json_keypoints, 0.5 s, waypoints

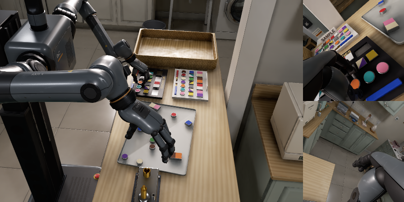R 502 -486 451, 0 0 -100, 94 -35 0, 96, tips 17 -13 122, 29 106 123, 6 107 125, -18 107 121. L 395 364 30, -2 -2 -100, -100 8 2, 22, tips 17 -26 124, 25 -64 125, 6 -64 125, -13 -42 58. Base. Camera 534 -1025 1033, -4 77 -63, 100 7 2
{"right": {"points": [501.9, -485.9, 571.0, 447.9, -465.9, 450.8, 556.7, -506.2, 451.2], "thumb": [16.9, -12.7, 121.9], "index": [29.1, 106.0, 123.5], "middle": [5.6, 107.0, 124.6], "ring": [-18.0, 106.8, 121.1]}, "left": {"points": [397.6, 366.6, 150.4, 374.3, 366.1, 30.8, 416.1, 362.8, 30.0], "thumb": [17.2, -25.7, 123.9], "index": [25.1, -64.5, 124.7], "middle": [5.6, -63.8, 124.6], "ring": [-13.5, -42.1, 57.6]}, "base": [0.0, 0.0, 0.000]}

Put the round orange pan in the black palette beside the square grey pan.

{"right": {"points": [502.5, -485.8, 570.8, 448.5, -465.8, 450.6, 557.3, -506.1, 450.9]}, "left": {"points": [397.3, 363.6, 149.3, 368.0, 366.1, 29.9, 421.6, 361.5, 28.8], "thumb": [16.9, -19.4, 122.9], "index": [26.2, -72.2, 124.4], "middle": [5.6, -72.7, 124.6], "ring": [-13.5, -42.1, 58.6]}, "base": [0.0, 0.1, 0.000]}
